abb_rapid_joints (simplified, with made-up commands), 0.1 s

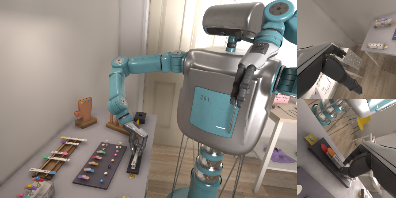R joints 79 63 -101 108 115 -45 -103, 394 -202 37, 29 18 -94, -52 85 0, 1, tips 16 35 125, 16 57 126, 7 45 63. L joints 113 39 -61 130 86 -112 86, 385 139 393, 0 0 -100, -100 0 0, 96, tips 15 12 123, 21 -106 124, 4 -106 125. Torso joints 300. Base. Camera 900 227 532, -74 -57 -35, -63 77 7
T_ROB_R: MoveAbsJ [79.1,62.6,-101.1,108.3,115.4,-44.8,-103.4], v10, fine, tool0;
T_ROB_R: g_MoveTo 1.3;
T_ROB_R: Set_thumb [15.6,34.8,124.5];
T_ROB_R: Set_index [15.9,57.2,125.6];
T_ROB_R: Set_middle [6.6,45.0,62.7];
T_ROB_L: MoveAbsJ [112.8,38.9,-61.1,129.8,86.2,-112.0,85.9], v10, fine, tool0;
T_ROB_L: g_MoveTo 96.0;
T_ROB_L: Set_thumb [15.2,12.0,123.1];
T_ROB_L: Set_index [21.2,-105.7,124.2];
T_ROB_L: Set_middle [4.1,-106.2,125.3];
Set_torso [300.4];
Set_base [0.0,0.0,0.0];

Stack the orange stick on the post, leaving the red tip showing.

T_ROB_R: MoveAbsJ [80.2,63.4,-100.5,109.6,115.2,-45.9,-102.0], v60, fine, tool0;
T_ROB_R: g_MoveTo 0.0;
T_ROB_R: Set_thumb [16.8,42.8,122.4];
T_ROB_R: Set_index [17.0,49.4,123.4];
T_ROB_R: Set_middle [6.5,45.0,62.5];
Set_base [0.2,0.0,0.0];
